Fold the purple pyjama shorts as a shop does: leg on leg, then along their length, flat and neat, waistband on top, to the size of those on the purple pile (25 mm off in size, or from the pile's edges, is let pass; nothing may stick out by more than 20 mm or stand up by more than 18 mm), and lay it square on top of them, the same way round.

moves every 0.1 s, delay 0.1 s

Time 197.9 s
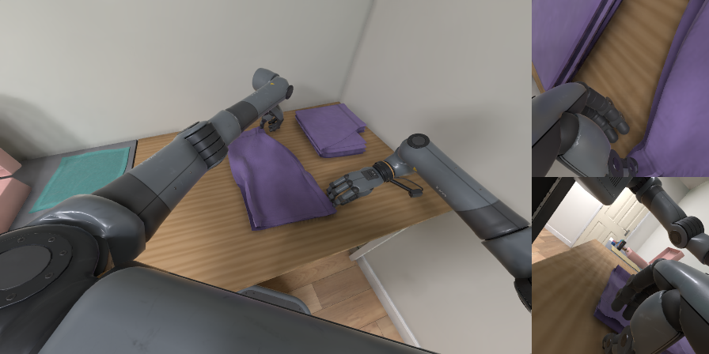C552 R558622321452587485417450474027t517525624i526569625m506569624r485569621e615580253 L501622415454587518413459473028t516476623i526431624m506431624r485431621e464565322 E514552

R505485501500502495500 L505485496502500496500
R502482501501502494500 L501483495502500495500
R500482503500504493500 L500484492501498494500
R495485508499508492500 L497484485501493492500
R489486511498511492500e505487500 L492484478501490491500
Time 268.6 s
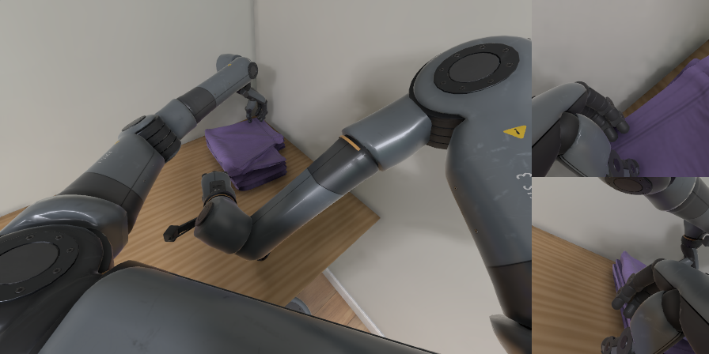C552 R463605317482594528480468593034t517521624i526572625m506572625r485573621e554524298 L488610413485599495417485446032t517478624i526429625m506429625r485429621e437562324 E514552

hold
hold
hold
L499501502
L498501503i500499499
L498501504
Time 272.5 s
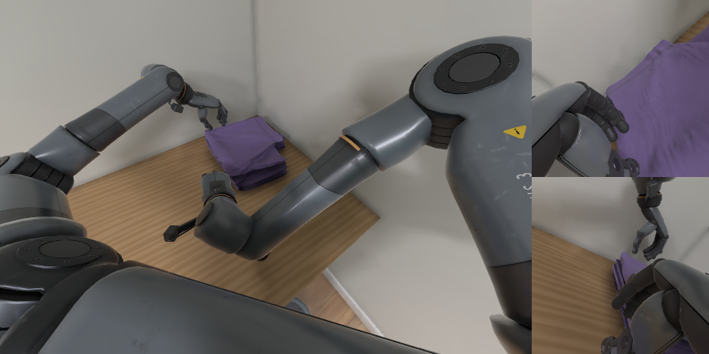C552 R463605317481594528480468593034t517521624i526572625m506572625r485573621e554524298 L452601391504600507416507446032t517477624i526429625m506429624r485429621e391563296 E514552

hold
L499500499
hold
hold
hold
L488503499497500499500
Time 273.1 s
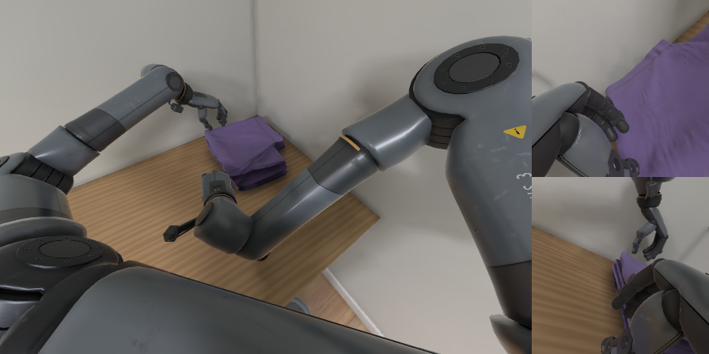C552 R463605317482594528480468593034t517521624i526572625m506572625r485573621e554524298 L452601391504600507416507446032t517477624i526429625m506429624r485429621e391563296 E514552

L476506497495500498500
L471507496495500498500i500501500e494495494
L473508497495500498500
L481514496
L489521496
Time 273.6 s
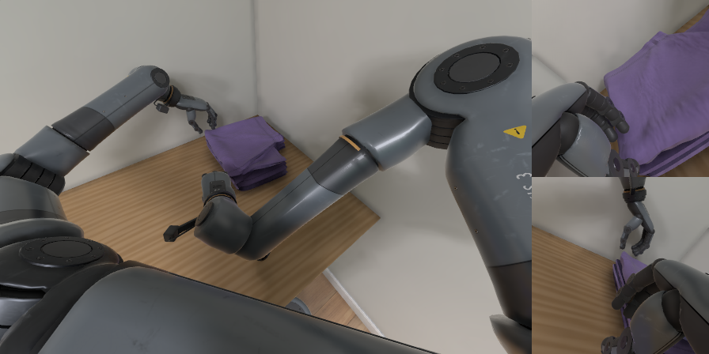C552 R463605317482594528480468593034t517521624i526572625m506572625r485573621e555524298 L441604389507600500416505445031t517477624i526429625m506429624r485429621e390562294 E514552

L495518497
L499511499
L500505500
hold
hold
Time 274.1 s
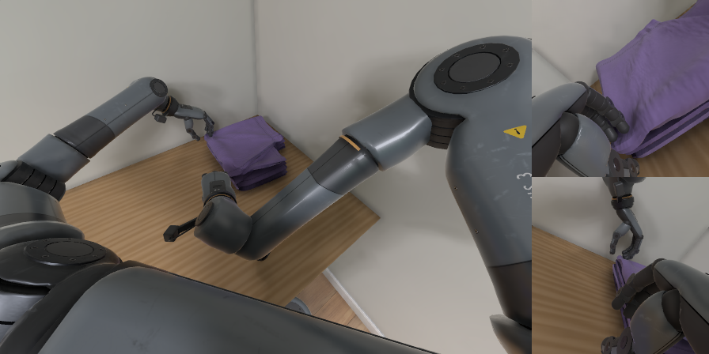C552 R463605317482594528480468593034t517521624i526572625m506572625r485573621e554524299 L438611388507600499416506445031t517477624i526429625m506429624r485429621e389565293 E514552

L501488498i500499500
L504477495
L513482485
L520494475
L524500470i500501500
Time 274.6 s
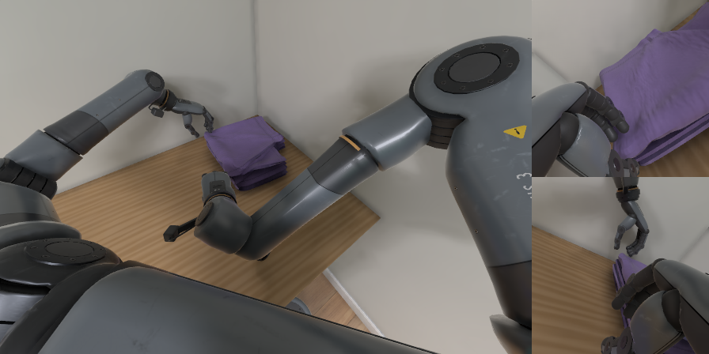C552 R463605317482594528480468593034t517521624i526572625m506572625r485573621e554524298 L440605385507600499416505445032t517477624i526428625m506429624r485429621e387562291 E514552

L522502472e490490485
L512510482e494495490
L502516493e498501496
L499515499
L499511500
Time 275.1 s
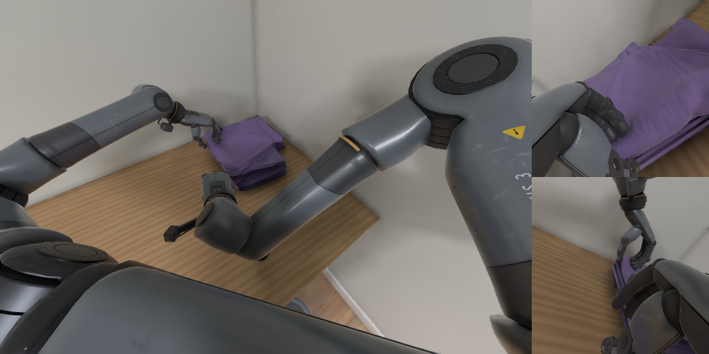C552 R463606317481594528480468593034t517521624i526572625m506572625r485573621e554525299 L448609374507600499417505445031t517477624i526429625m506429624r485429621e383559284 E514552

L500506500
Lm500499500
Li500499500
hold
Lm500498501r500499500
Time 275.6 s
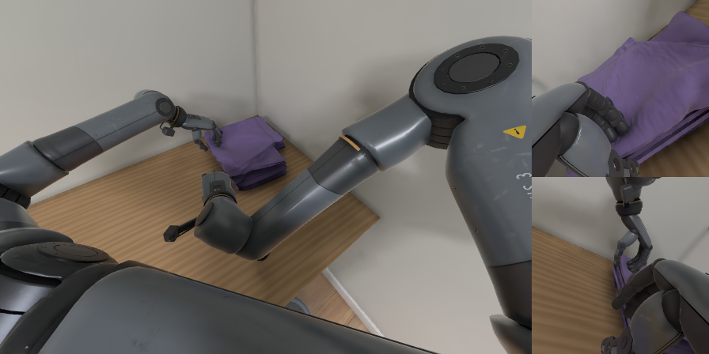C552 R463605317482594529480468593034t517521624i526572625m506572625r485573621e554524299 L448612374507600499417506445031t517477624i526430625m506430624r485429621e383560284 E514552

hold
L500500499
L501491498
L503482495
L511483486499501500500
L519490476m500501500
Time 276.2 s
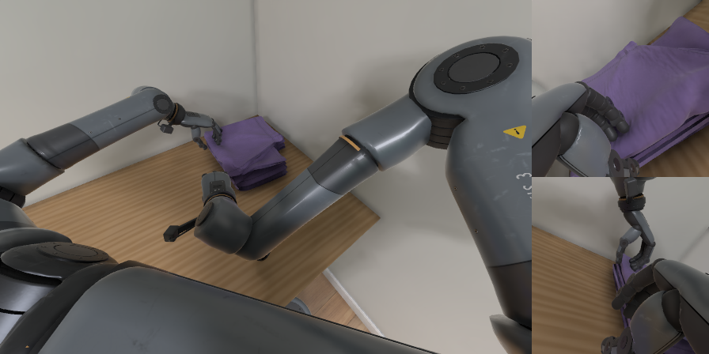C552 R463605316482594528480468593034t517521624i526572625m506572625r485573621e554524298 L449608373507600499416505445032t517477624i526429625m506428625r485428621e382558283 E514552

L522494471
L521497473
L512509483
L501520493500500500500
L498520499
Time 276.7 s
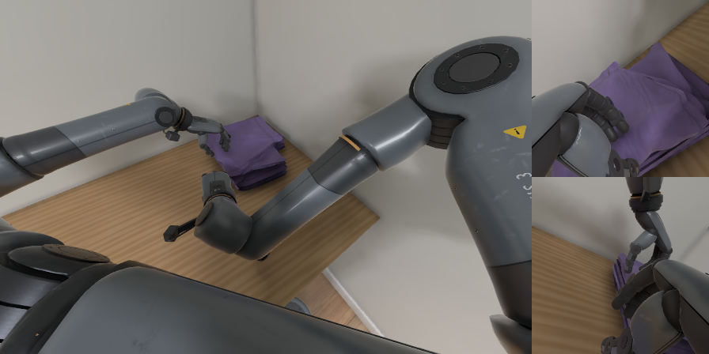C552 R463605317481594528480468593034t517521624i526572625m506572625r485573621e554524299 L458606361507600498416505446032t517477624i526429625m506429625r485428621e380552279 E514552

L499513500
L500506500
Li500501500
hold
R500500501
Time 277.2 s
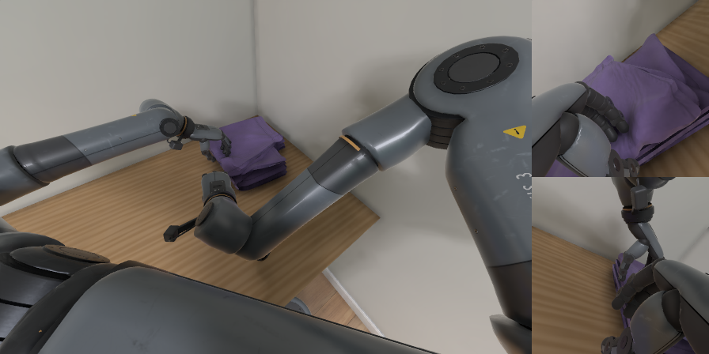C552 R463605317481594529480468593034t517521624i526572625m506572625r485573621e554524299 L458611361508600499416506446032t517477624i526429625m506429625r485428621e380555279 E514552

L499504499m500499500
L499504499
hold
L499501499
L500488498
L503478494
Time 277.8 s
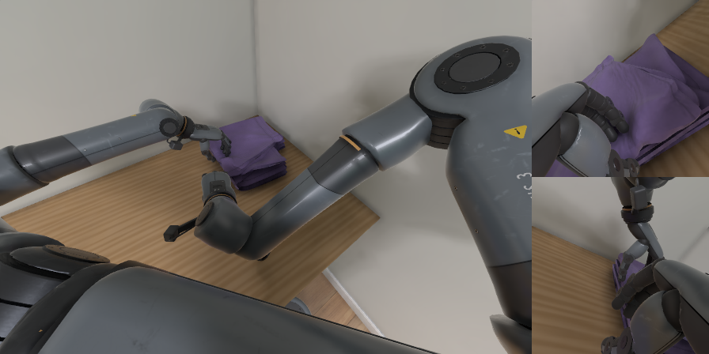C552 R463605317482594528480468593034t517521624i526572625m506572625r485573621e554524299 L458611360508600499416506446032t517477624i526429625m506429624r485428621e380554278 E514552

L511482486
L518492478e498483495
L520497475
L517502477
L509513485
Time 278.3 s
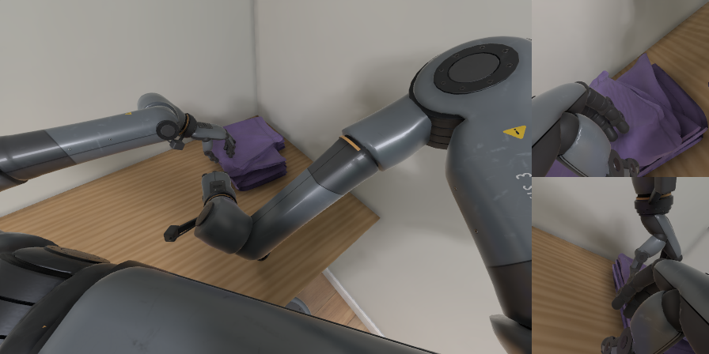C552 R463606317481594528480468593034t517521624i526572625m506572625r485573621e554525299 L464605352507600499416505446032t517477624i526429625m506429625r485428621e379546276 E514552

L501521494
L499519499
L499512500
L499506500r500501500
hold
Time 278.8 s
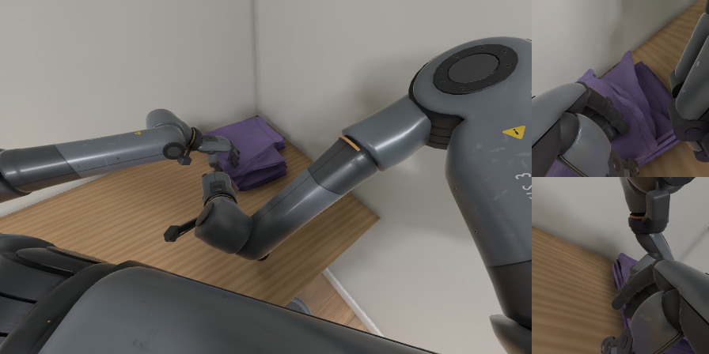C552 R463606317482594528480468593034t517521624i526572625m506572625r485573621e554525298 L466612348508600499416506446032t517477624i526429625m506429624r485428621e379549275 E514552

Li500499500
Lm500501500
hold
hold
L499488500
L500474502m500500501
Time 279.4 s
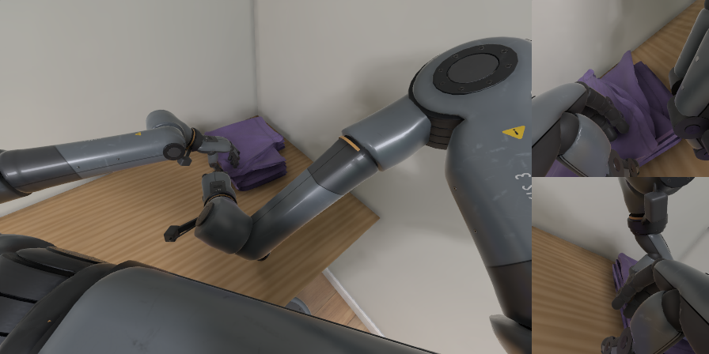C552 R463606317481594528480468593034t517521624i526572625m506572625r485573621e554525299 L466611348508600499416506446031t517477624i526429624m506429624r485429621e378549275 E514552

L504469512502500498500
L507472520504500497500
L505482515503500498500
L502494506501500499500m500500499
hold
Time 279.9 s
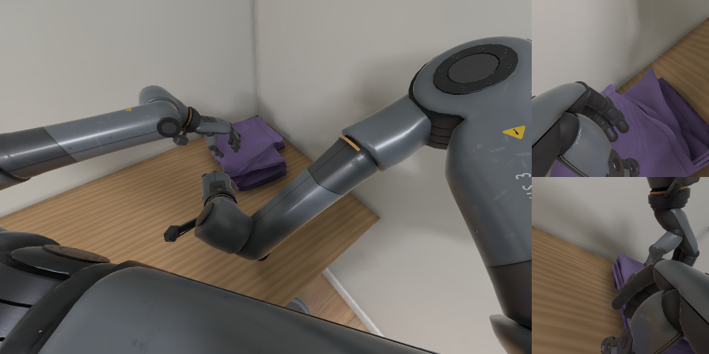C552 R463606317482594528480468593034t517521624i526572625m506572625r485573621e554525298 L468599354510599502416510446032t517477624i526429625m506429625r485429621e379547277 E514552

hold
L514505504499499503500
L528510509498499507500
L535511511498500508500
L534512509498500507500
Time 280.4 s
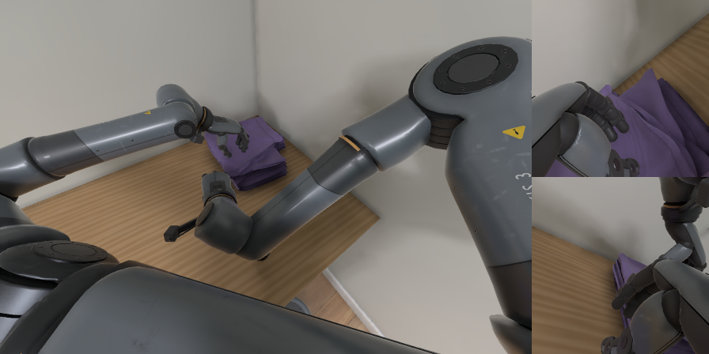C552 R463606317482594529480468593034t517521624i526572625m506572625r485573621e555525298 L476602357504600500416504445032t517477624i526429625m506429624r485429621e383555285 E514552

L521518505499500505500
L507523501
L499519499
L499513499
L500506500
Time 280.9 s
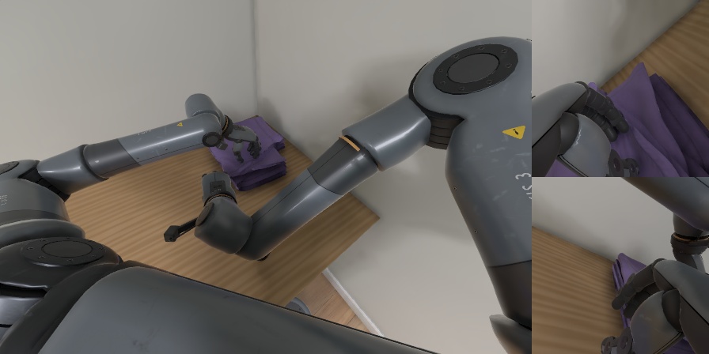C552 R463606317482594528480468593034t517521624i526572625m506572625r485573621e555525299 L483611358498600499416498446032t517477624i526429625m506429624r485429621e390565294 E514552

Li500501500
Lm500500501
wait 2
L500488498t499500500
L503475497
L515479496501497500500
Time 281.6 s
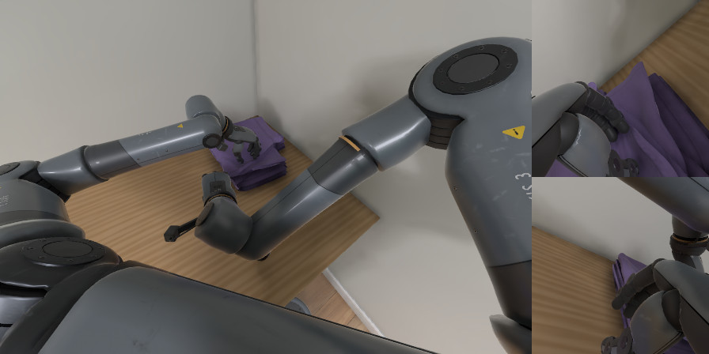C552 R463606317482594528480468593034t517521624i526572625m506572625r485573621e554525298 L483610358498600499416498446031t517477624i526429624m506429625r485429621e390565294 E514552

L527491495501495501500
L532498496502494501500t501500500i500499500
L533499497502494501500
L533499496502494501500
L530502496502494501500
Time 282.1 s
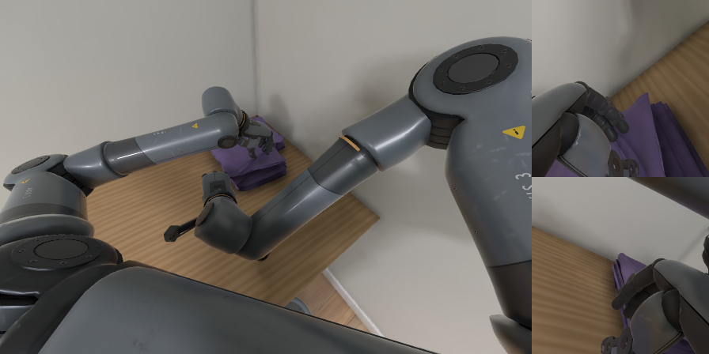C552 R463606317482594528480468593034t517521624i526572625m506572625r485573621e554525298 L496604356497600501421498438032t517477624i526429624m506429625r485429621e398569302 E514552

L518515497
L507528499501499500500
L500525500
L499514500
L499510499
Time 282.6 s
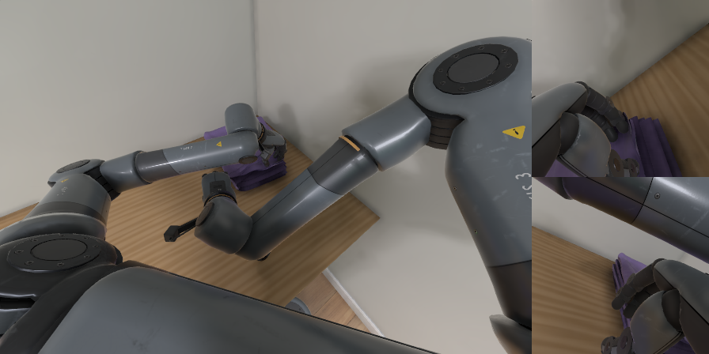C552 R463606317482594528480468593034t517521624i526572625m506572625r485573621e554525298 L505611356496600504425500434032t517477624i526429624m506429625r485429621e405576305 E514552

hold
L499506500t499501500i500501501
hold
Lm500499500
hold
L498503500
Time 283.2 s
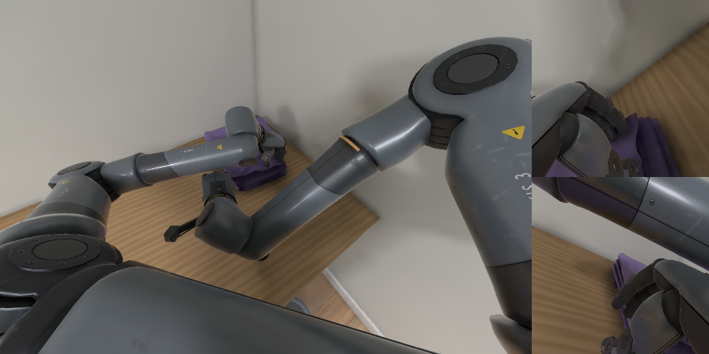C552 R463606317482594529480468593034t517521624i526572625m506572625r485573621e554525299 L505613356497600504425500434031t517477623i526430625m506429625r485429621e405576305 E514552

L498491500
L496478501t500502501i500498500m500499500r500499500
L486473505501502499500t500502500
L475476508501503497500m500498500r500498500
L468480510501503496500m500499500r500498500
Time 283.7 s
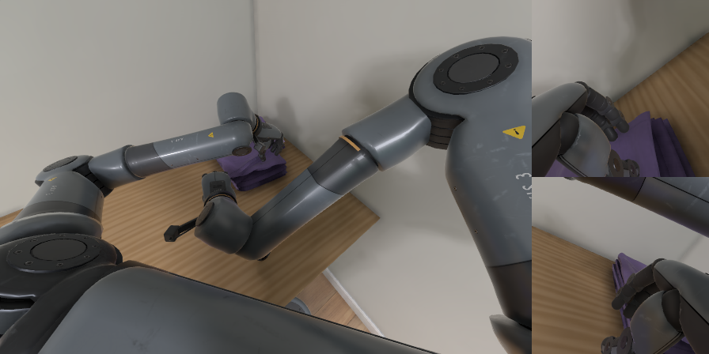C552 R463606317481594528480468593034t517521624i526572625m506572625r485573621e554525298 L500604357498600504424501435034t516479624i526428625m506428625r485428621e402572304 E514552

L467482511502504495500t500501500i500499500m500498500r500498500e474479481
L464489509503504495500e472477475
L460495507504503495500t500502500i500498500m500498500r500498500
L457498506504502495500
L457499506505503494500t500502500i500498500r500498500
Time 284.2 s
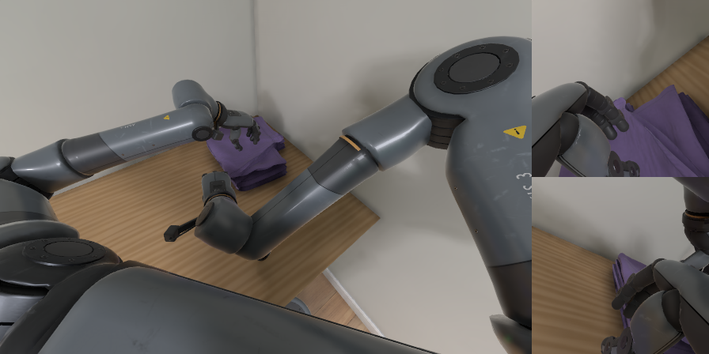C552 R463606317481594528480468593034t517521624i526572625m506572625r485573621e554524298 L481598362507599510420512441038t516480624i526426625m506425625r485426621e387561291 E514552

L457499507505503494500m500499500
L457499507505503495500t501502500i500498500m500498500r500498500
L458499506504503495500
L459500506504502495500t500502500
L461503505504501495500t500502500i500498500m500499500r500498500
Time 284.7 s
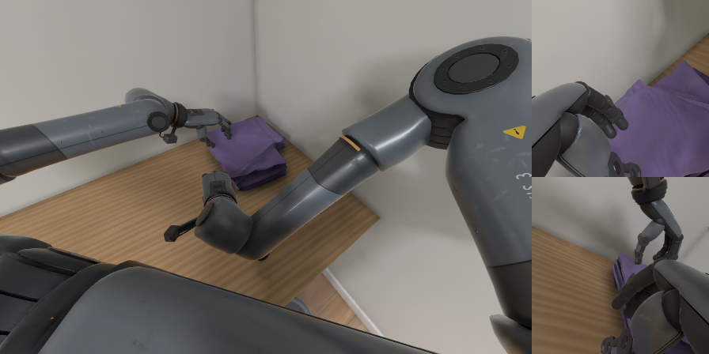C552 R463606317481594528480468593034t517521624i526572625m506572625r485573621e554525299 L458597366519597518419526447043t517483624i526424625m506423625r485423621e378545274 E514552

L462507505504501495500t500502500m500498500
L462509504503501495500t500502500i500498500r500498500
L461510504503500494500t500502500m500498500
L462510504504500494500t500502500i500498500r500498500e501533486
L462509504504500495500t500502500m500498500
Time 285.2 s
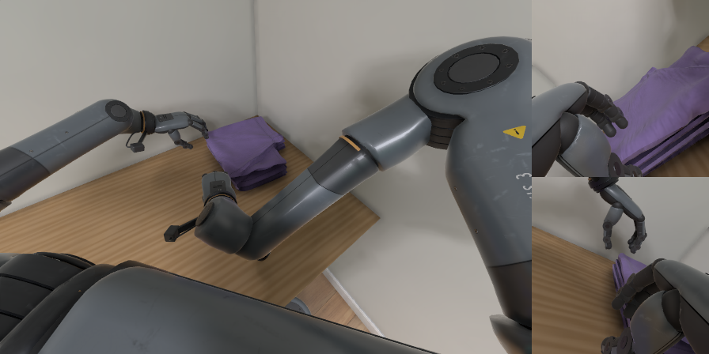C552 R463606317481594528480468593034t517521624i526572625m506572625r485573621e555525298 L437601368529592525423538450047t517485624i526421625m506421625r485421621e376559263 E514552

L463509505503500495500t500502500i500498500r500498500
L465509505503500495500
L479505503502500497500
L493501500
hold
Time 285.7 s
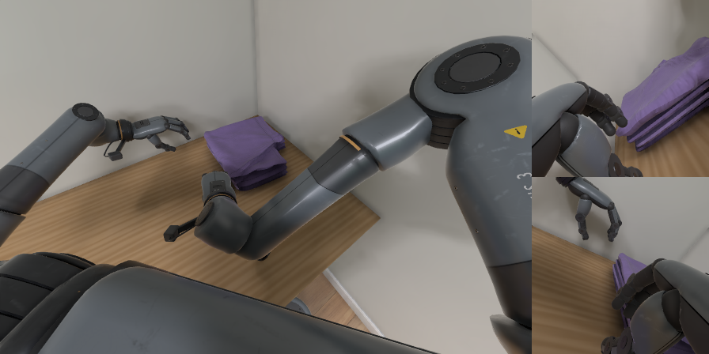C552 R463605317482594528480468593034t517521624i526572625m506572625r485573621e555524298 L421605370537588530426547452051t517487624i527419625m506419625r484419621e378572259 E514552

hold
L501500500
hold
L501500501
hold
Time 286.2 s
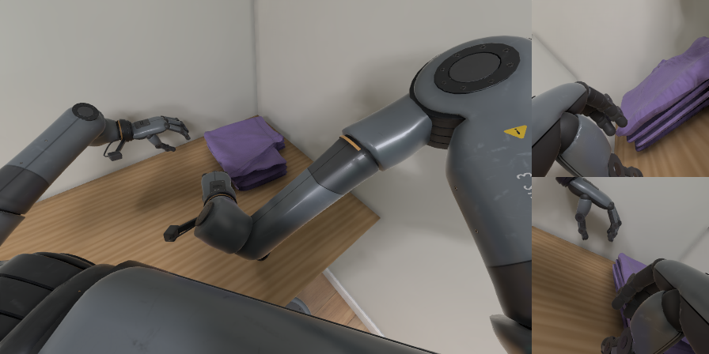C552 R463605317482594528480468593034t517521624i526572625m506572625r485573621e555524298 L421605370536588530426547452051t517487624i527419625m506419625r484419621e378572259 E514552

hold
hold
L509496512495501505500t500499500i500501500m500501500r500505500
L518492523490501510500t501491499i500505499m500503499r501506500e500468537
L520489527489501512500t500497500i500502500m500503500r500502500e504465542
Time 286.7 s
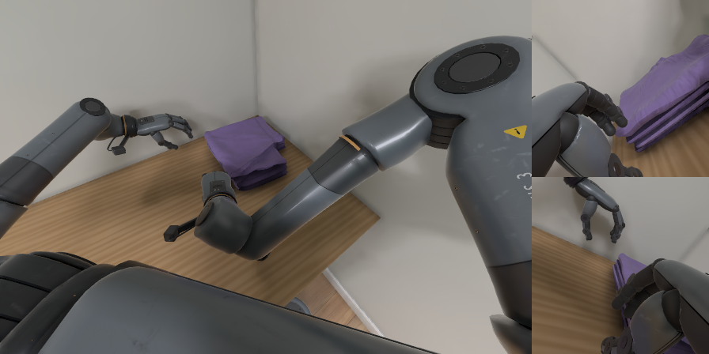C552 R463605317482594529480468593034t517521624i526572625m506572625r485573621e555525299 L424604374532591525423541451050t517487624i527420625m506420625r485421621e378570263 E514552

L519491526489500512500t500494500i499507500m500507500r500504500
L515494521490500512500m500507500r500505500
L513499516491500512500t500494500i499506500m500507500r501507500
L513503515492500512500t500497500i499506500m500505500
L514504515492499513500t500494500i499506500m500505500r500505500
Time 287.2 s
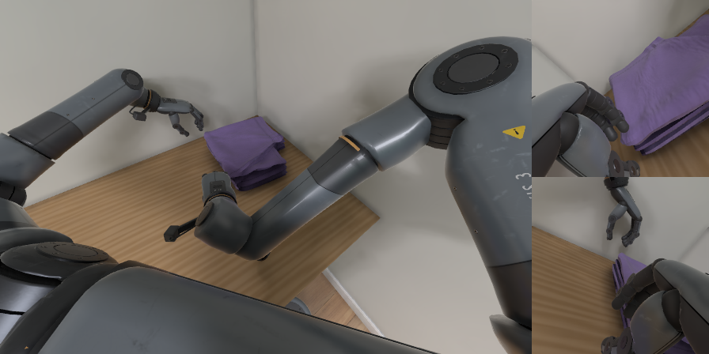C552 R463606317482594529480468593034t517521624i526572625m506572625r485573621e554525299 L432602385511599505417512446033t517479623i526428625m506429625r485429621e383558284 E514552

L515503515492499513500t500497500i499506500m500505500r500505500
L514505513492500512500t500496500i500504500m500505500r500505500
L506515506495500507500t500496500i500503500
L498525500t500496500
L496523498t500494498i500505498m500502499
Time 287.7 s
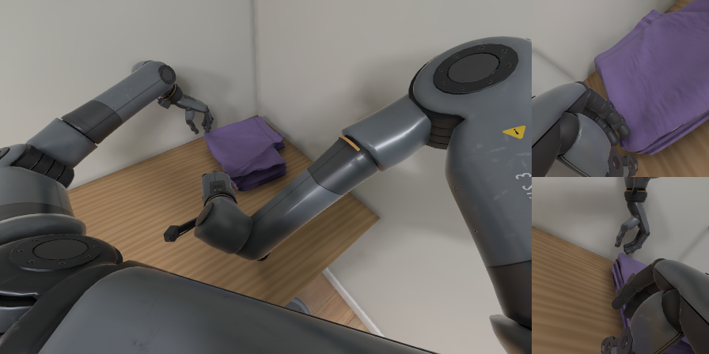C552 R463606317481594528480468593034t517521624i526572625m506572625r485573621e554524298 L437608390492599492417489446021t517473624i525436625m506436625r486435621e392561298 E514552

L498513499t501489497i499509498m500504499r501507500
L500506499t500500501i500499500m500499500r500500501
Lm500498501r500499500
L500501500i501493501
Lt500502500m500498501
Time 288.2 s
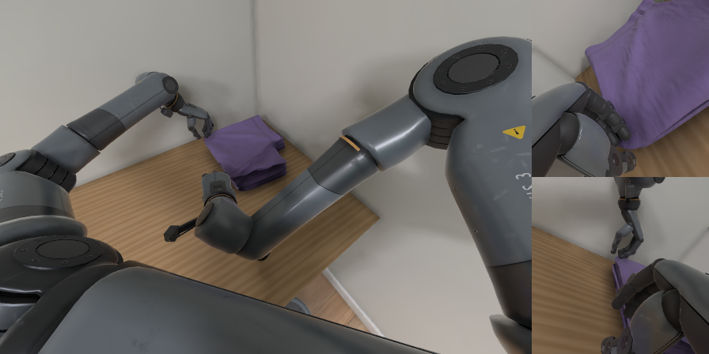C552 R463606317481594528480468593034t517521624i526572625m506572625r485573621e554525299 L436612390492599493417490445015t517470624i525439624m506437624r486437621e392563298 E514552

Li501494502m500498501
hold
Li500494502
hold
Lm500499500
L502497501
L502483500i501494501
L505473497
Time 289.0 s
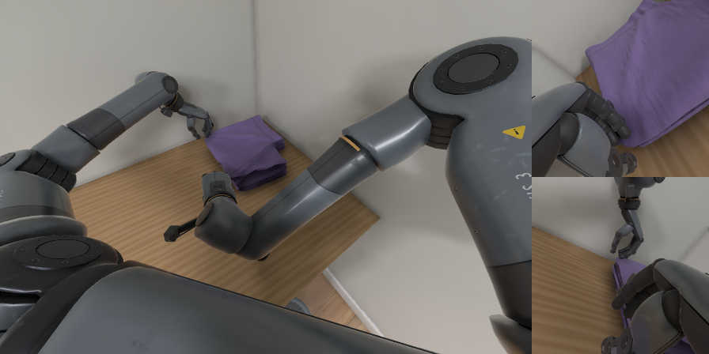C552 R463606317482594528480468593034t517521624i526572625m506572625r485573621e554525299 L436612390492599492417489446018t517471623i525436625m506435625r486436621e393563298 E514552

L515480489501500497500i500498500m500501500
L525493482502500495500i500503499e490494489
L530500480502500494500i500504499e490497487
L530500480502500494500
L530500480502500494500i500502500
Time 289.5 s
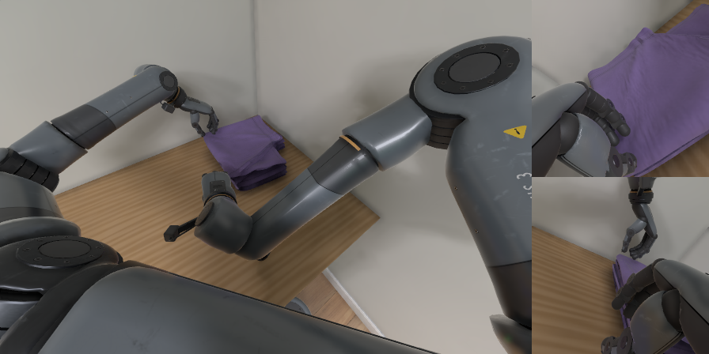C552 R463605317482594528480468593034t517521624i526572625m506572625r485573621e555524299 L446604384498600495416496445019t517471623i525434625m506436625r486436621e389559294 E514552

L527504482502500494500
L515513490
L504520497
L500518501
L499511501
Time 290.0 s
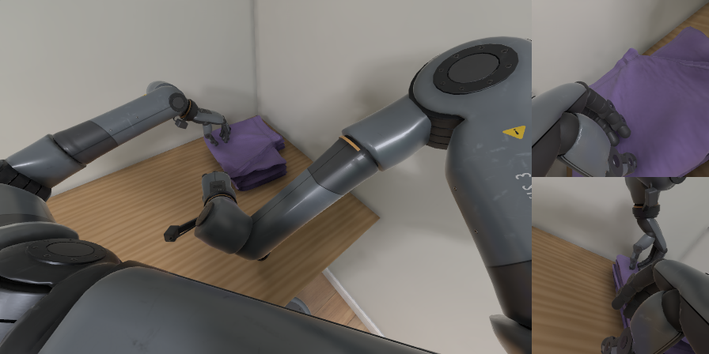C552 R463606317481594528480468593034t517521624i526572625m506572625r485573621e554525299 L457609377506600498416503445018t517471623i525436625m506436625r486436621e387562290 E514552

hold
L500498499t499500500
L500487500
L503479496
L511484484
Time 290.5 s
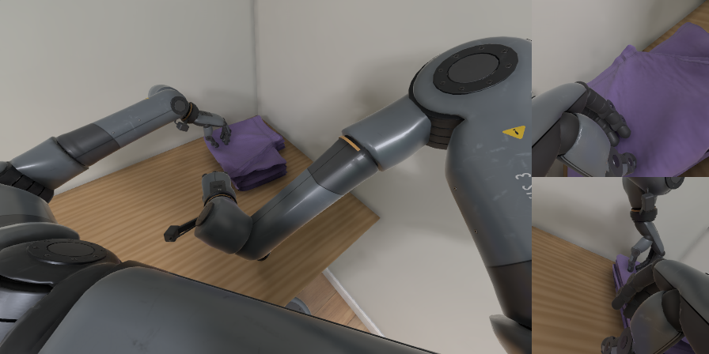C552 R463606317482594528480468593034t517521624i526572625m506572625r485573621e554525298 L457609377506600498416503445018t517471623i525436625m506436625r486436621e387562290 E514552

L519492472
L521496467
L519501471
L511514485
L503522496
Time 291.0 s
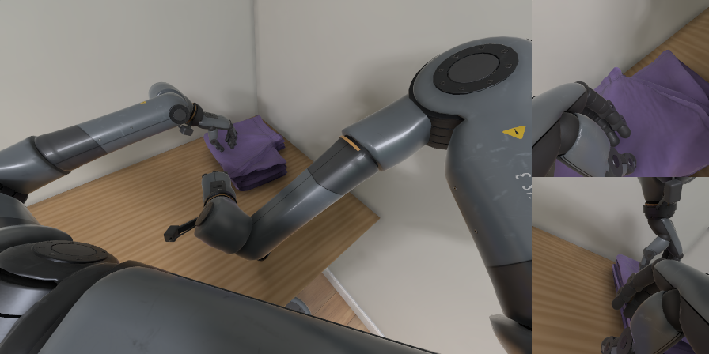C552 R463606317481594528480468593034t517521624i526572625m506572625r485573621e554525299 L465605364506600498417504445018t517471623i525436625m506436625r486436621e383557285 E514552

L500519500
L500512500
L500505500
L500499500
L500487501
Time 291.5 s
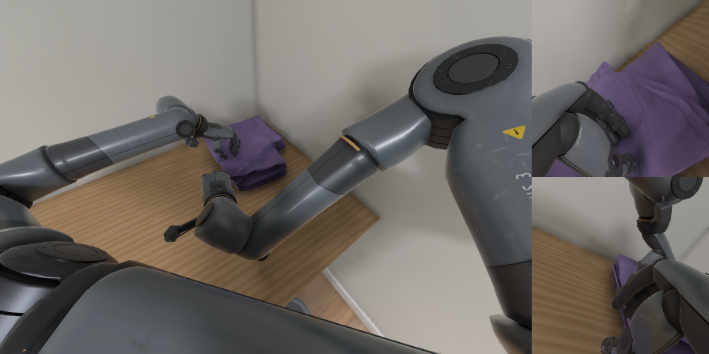C552 R463606317482594529480468593034t517521624i526572625m506572625r485573621e554525299 L466612363506600498417504445018t517471623i525436625m506436625r486436621e383560285 E514552

L502477497e498486500
L510482486e498486499
L518492475
L521497472
L518502476
